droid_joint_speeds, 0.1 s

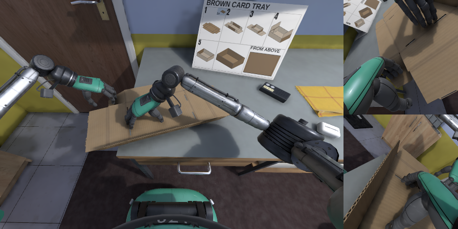R joints 62 18 -63 97 77 -73 -39, 415 99 795, 0 3 -100, -23 97 3, 96, tips 15 -13 122, 21 106 124, 4 106 125, -13 107 121, -28 104 102. L joints 46 55 -31 85 94 -78 -65, 529 305 782, 1 1 -100, -27 96 0, 63, tips 15 -8 124, 21 -85 126, 4 -86 125, -13 -86 122, -27 -89 109. Torso joints 182. Base. Head 0 44. Camera 166 0 1217, 56 0 -83, 0 -100 0

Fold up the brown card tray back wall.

[0.00, 0.00, 0.00, 0.00, 0.00, 0.00, 0.00, 0.08, 0.000, 0.000, 0.000, 0.000, 0.000, 0.000, 0.000, 0.000, 0.000, 0.000, 0.000, 0.000, 0.000, 0.000, 0.000, 0.01, -0.01, -0.07, -0.05, 0.01, 0.06, -0.04, 0.35, 0.000, 0.000, 0.000, 0.000, 0.000, 0.000, 0.000, 0.000, 0.000, 0.000, 0.000, 0.000, 0.000, 0.000, 0.000, 0.000, 0.000, 0.000, 0.00, 0.00, 0.00]
